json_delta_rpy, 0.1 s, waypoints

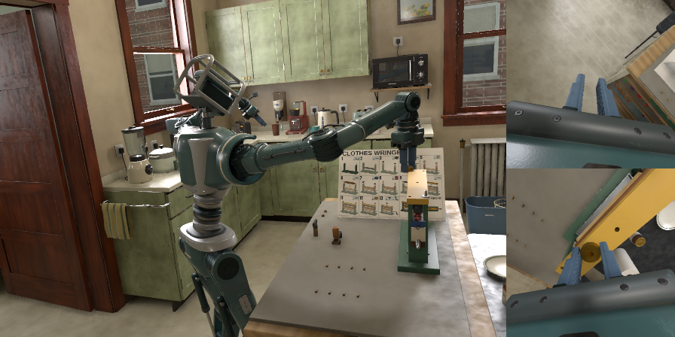R 447 -576 310, 0 0 -100, 100 6 0, 29. L 531 392 386, 63 -16 -76, -25 -97 0, 20. Base. Camera -617 -1407 655, 49 84 -23, 85 -52 -10

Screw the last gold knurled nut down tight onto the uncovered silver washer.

{"right": {"position": {"x": -26.7, "y": -51.2, "z": 13.0}, "rotation": {"roll": 0.0, "pitch": 0.0, "yaw": -5.5}, "grip": 0.23}, "left": {"position": {"x": -0.6, "y": 0.0, "z": 0.4}}, "base": {"forward": 0.1, "left": 0.1, "turn_left": 0.0}}
